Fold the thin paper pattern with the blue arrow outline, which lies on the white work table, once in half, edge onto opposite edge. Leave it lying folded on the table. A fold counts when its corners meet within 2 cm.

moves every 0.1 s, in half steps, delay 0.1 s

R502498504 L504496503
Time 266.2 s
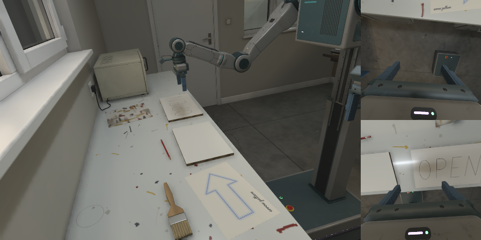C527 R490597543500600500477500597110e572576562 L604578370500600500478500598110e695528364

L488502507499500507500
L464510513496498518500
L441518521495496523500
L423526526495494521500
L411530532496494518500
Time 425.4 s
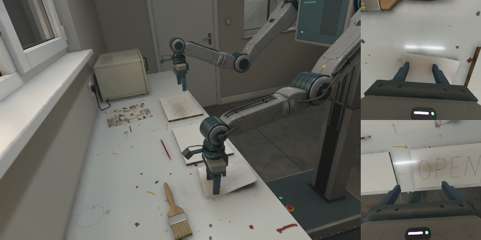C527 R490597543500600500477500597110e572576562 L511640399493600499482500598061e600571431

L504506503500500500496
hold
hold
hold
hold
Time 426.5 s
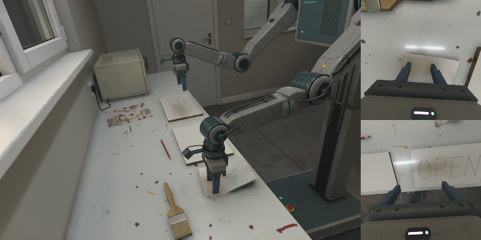C527 R490597543500600500477500597110e572576562 L511640399493600498482501598052e599571431

hold
L502506504
hold
L504506503501500502496
hold
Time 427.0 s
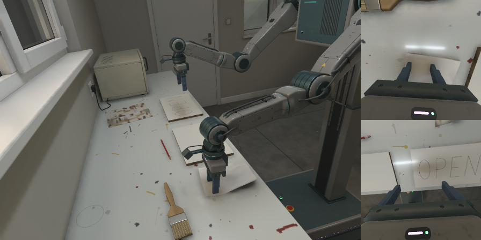C527 R490597543500600500477500597110e572576562 L511640399493600498482501598049e599570431

hold
hold
hold
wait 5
L504496503
L505480504
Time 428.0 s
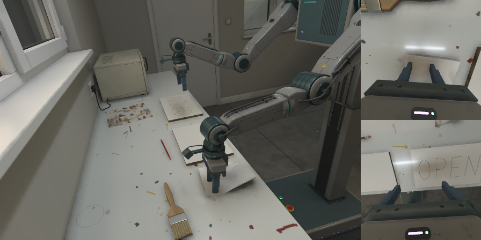C527 R490597543500600500477500597110e572576562 L511640399492600498482501598046e600571431

L506454503502500499497
L508426502500500500490
L517404507500500500490
L529394516500500500525
L549402528
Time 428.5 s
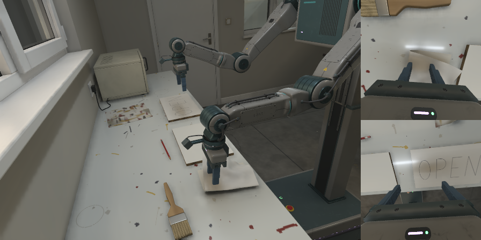C527 R490597543500600500477500597110e572577562 L513627400493600498482500598035e603575431

L566416535500500500540
L573438538500500500540
L566456535500500500539
L548474526
hold
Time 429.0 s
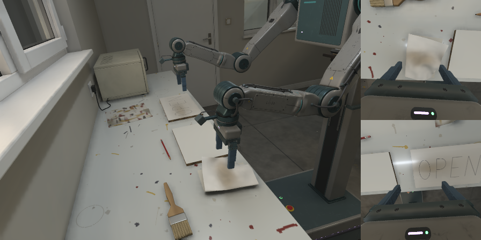C527 R490597543500600500477500597110e572576562 L524615406492600498482500598100e611584433

hold
hold
hold
hold
hold
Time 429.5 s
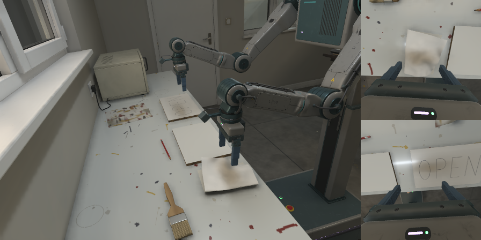C527 R490597543500600500477500597110e572576562 L526614408492600498482500598100e613586433

hold
hold
L501496502
hold
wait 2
L492496515492502498488
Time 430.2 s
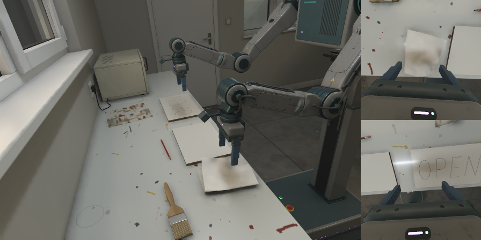C527 R490597543500600500477500597110e572576562 L526614408492600498482500598100e613586433

L480494531481504499469
L465494549470506498500
L457496560460508497460
L453500564454508495477
L455504561452506496487
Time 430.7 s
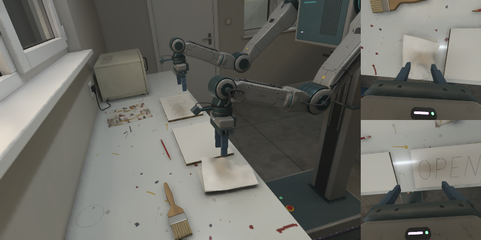C527 R490597543500600500477500597110e572576562 L519614416494598479486520597049e607586448

L460508549451504494500
L464512535450502495495
L468514524450502495500
L469518519451502494493
L470522516451500494500
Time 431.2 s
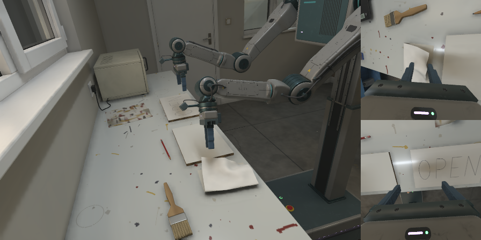C527 R490597543500600500477500597110e572576562 L512617423497587451488549587028e603583462

L473530513453500493496
L480546497464502497500
L490562478476502497500
L500562462
L507552458
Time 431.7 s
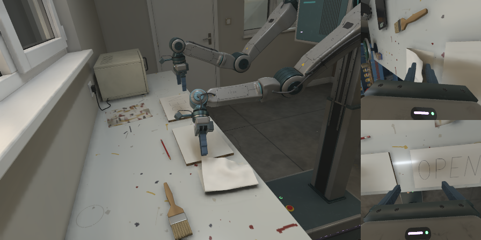C527 R490597543500600500477500597110e572577562 L507626423500571430491570571025e598578468

L507538467
L507528480
L505524493
L504520498
L503516501
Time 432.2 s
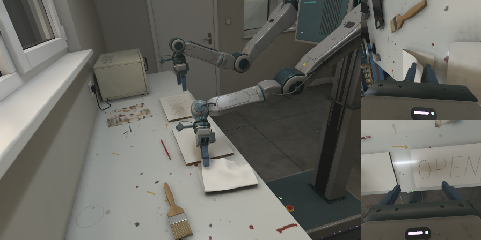C527 R490597543500600500477500597110e572577562 L508634418500570429491571570025e597576464

L504510500
L504504500
hold
L504498500
hold
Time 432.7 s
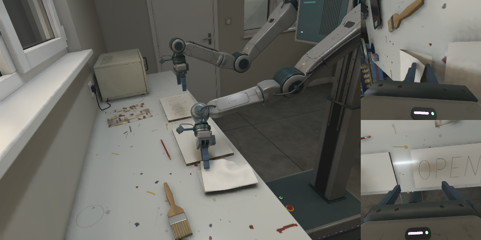C527 R490597543500600500477500597110e572576562 L508636418500571429491571570025e596576463

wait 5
L504498500
L504500500
hold
L504502500
hold
hold
hold
L505504497508500502500
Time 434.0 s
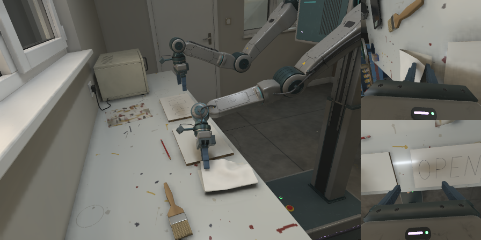C527 R490597543500600500477500597110e572576562 L508636418499570429491571570024e596575463

L504504495515500503500
L506506494527500504500
L505508493534500504500
L505508493540500506500
L505510493542500507500
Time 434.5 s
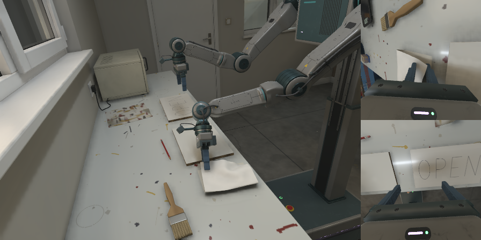C527 R490597543500600500477500597110e572576562 L508637417497581442489558581024e599578460

L506510494542500507500
L504510495542500507500
L504510495542500507500
L504510495544500506500
L504510495544500506500
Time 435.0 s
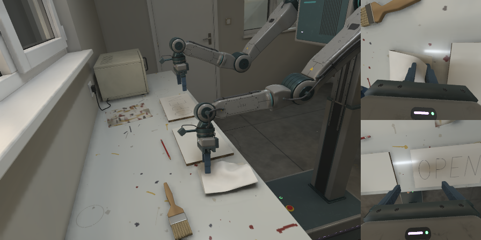C527 R490597543500600500477500597110e572576562 L508638416494593465487534593024e600579453

L505510497541500505500
L504508498537500505500
L504506498528500505500
L504504498518500504500
hold
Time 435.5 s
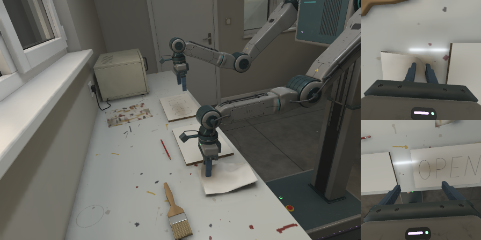C527 R490597543500600500477500597110e572576562 L508639416490599489487510599025e601579444

hold
hold
hold
L504504500504500498500
L504504500508500498500
L504506500509500500500
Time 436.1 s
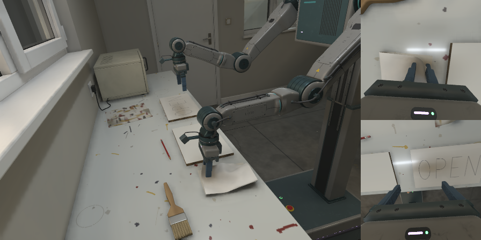C527 R490597543500600500477500597110e572576562 L508640416490599492486506599025e602578443

L504506500509500500500
L504506500
hold
hold
hold
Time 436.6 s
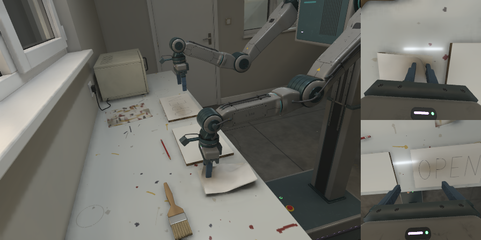C527 R490597543500600500477500597110e572576562 L508640416490599497486501599025e601577441

L505506497500500500505
L504506495500500500510
L505506493
L504506491500500500508
L506506490
L506506490500500500505
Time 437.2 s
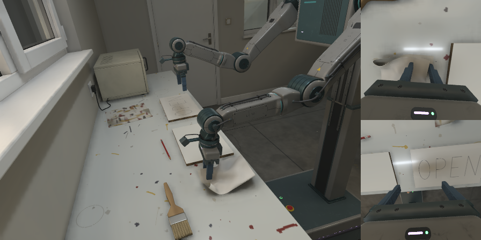C527 R490597543500600500477500597110e572576562 L508640415490599497486501599039e601577440

L506506490
L506506490
hold
hold
hold
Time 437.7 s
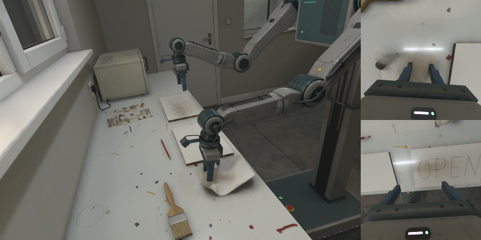C527 R490597543500600500477500597110e572576562 L508640413490599497486501599044e601577440

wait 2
R509502475492500498487
R519508447482500496464
R531516410471500493500
R538520386461500491460
R544526371456500490460
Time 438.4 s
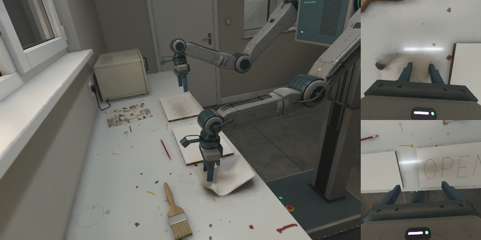C527 R492599537502600492477508597100e573577561 L508640413490599497486501599044e601577440

R547530365453500489460
R548532362451500490468
R548534362450500488468
R547536365450500488500
R546538366450500488493
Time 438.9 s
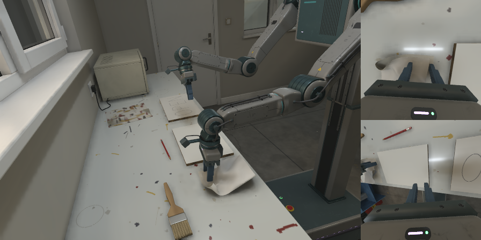C527 R501605510508592462479539590006e579582554 L509640413490599497486501599044e601577440

R547542368450500488500
R545542369450500488500
R546546371452500487500
R543546374453502489500
R541544387456502490500
